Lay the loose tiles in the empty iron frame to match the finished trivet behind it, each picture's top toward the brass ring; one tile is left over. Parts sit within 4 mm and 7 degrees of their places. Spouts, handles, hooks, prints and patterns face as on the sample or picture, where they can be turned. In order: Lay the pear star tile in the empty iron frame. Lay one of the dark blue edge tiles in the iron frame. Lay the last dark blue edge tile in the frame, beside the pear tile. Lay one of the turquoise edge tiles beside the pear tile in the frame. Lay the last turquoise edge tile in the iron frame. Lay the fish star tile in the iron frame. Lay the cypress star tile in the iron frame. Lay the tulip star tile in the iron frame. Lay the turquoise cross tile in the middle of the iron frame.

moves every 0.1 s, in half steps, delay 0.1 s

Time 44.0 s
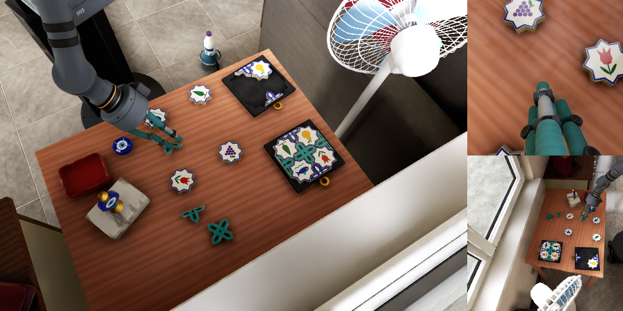C567 R463696344555583491528471409024e420588388

R510520499
R503518499
R498514499
R498512499
R500506500
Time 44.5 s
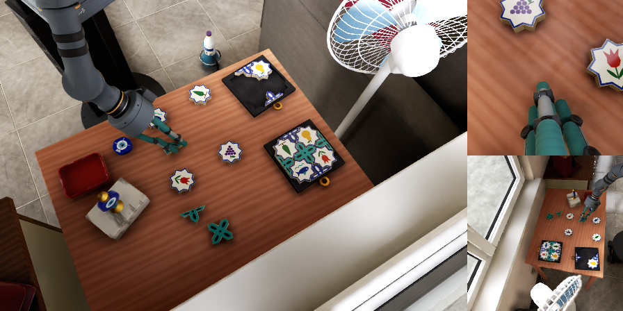C567 R464701344555583491528471409024e422592386

hold
hold
hold
R500500500500500500476
hold
hold
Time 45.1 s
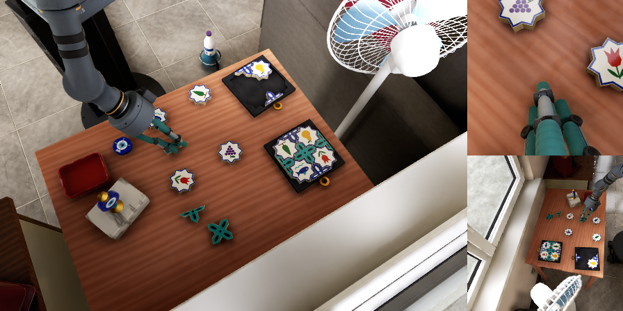C567 R464701344555583491528471409022e422592386

hold
hold
hold
hold
hold
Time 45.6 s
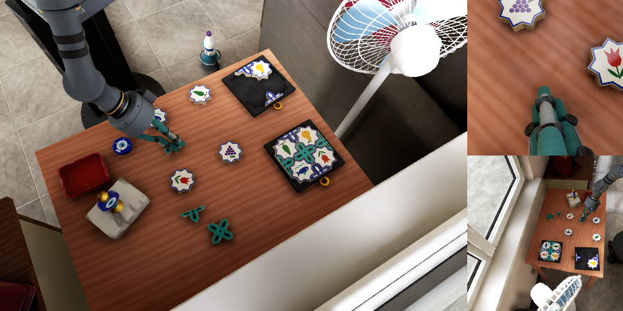C567 R464701344555583491528471409012e422592386

R500496500
R500492500
R502482501
R502474504500502500500
R512468510500504500500
R530466524500508500500
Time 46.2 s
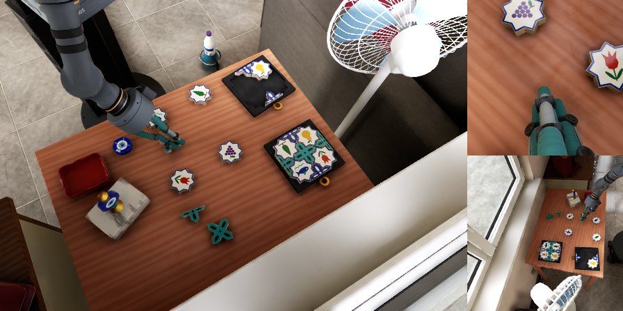C567 R465697344555583490528471408012e422589387

R553470539502514501500
R572480554502520501500
R588488566500524500500
R594496572500526500500
R599500576500528500500
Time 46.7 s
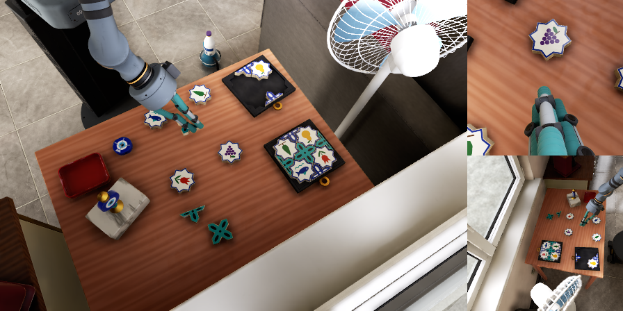C567 R480691356553583483514472405012e432582403

R597500575500528500500
R597500575500528500500
R599500576500528500500
R602500575498528499500
R602500575498528499500
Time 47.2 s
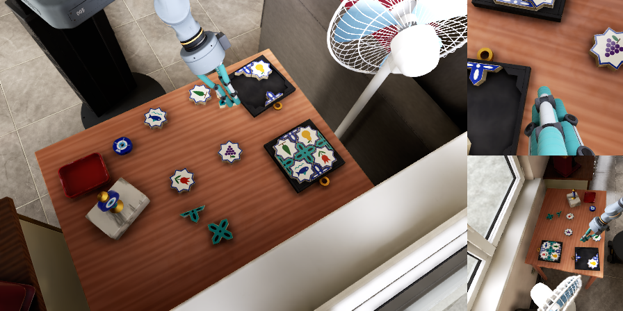C567 R509691379546583469486473405012e452584432

R600504574498528499500e561530580
R603508573498528499500e574530567
R597510563498526499500e569534556
R580512556498522499500e561538546
R560510543498516499500
